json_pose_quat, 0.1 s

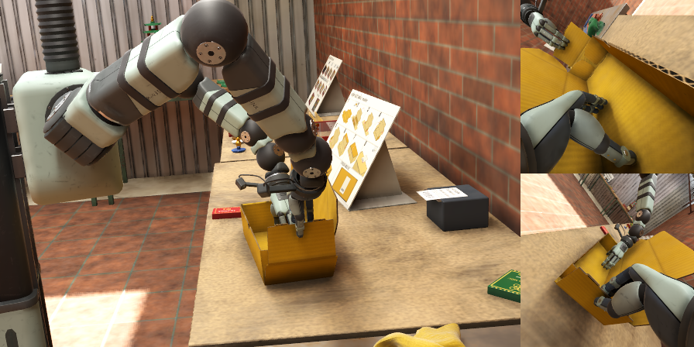R 433 -184 127, 2 9 -100, 20 97 9, 0, tips 13 29 104, 18 39 104, 4 41 103, -10 41 103. L 489 84 12, 3 -4 -100, 3 100 -4, 81, tips 13 12 102, 18 -89 104, 3 -90 105, -10 -90 102. Base. Camera 56 -1273 537, 26 93 -25, 95 -29 -7
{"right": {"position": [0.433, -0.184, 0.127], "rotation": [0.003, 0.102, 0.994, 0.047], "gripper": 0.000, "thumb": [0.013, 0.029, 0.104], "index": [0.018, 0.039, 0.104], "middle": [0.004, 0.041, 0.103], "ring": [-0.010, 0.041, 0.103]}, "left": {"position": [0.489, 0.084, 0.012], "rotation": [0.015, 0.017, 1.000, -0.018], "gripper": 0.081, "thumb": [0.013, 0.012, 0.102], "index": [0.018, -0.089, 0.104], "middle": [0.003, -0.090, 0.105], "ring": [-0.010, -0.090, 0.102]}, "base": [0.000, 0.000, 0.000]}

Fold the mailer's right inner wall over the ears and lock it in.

{"right": {"position": [0.439, -0.160, 0.138], "rotation": [0.002, 0.103, 0.994, 0.047], "thumb": [0.017, 0.053, 0.093], "index": [0.015, 0.025, 0.097], "middle": [0.004, 0.038, 0.102], "ring": [-0.009, 0.033, 0.099]}, "left": {"position": [0.486, 0.088, -0.004], "rotation": [0.008, 0.017, 1.000, -0.019], "gripper": 0.073, "thumb": [0.011, 0.005, 0.103], "middle": [0.003, -0.084, 0.107]}}
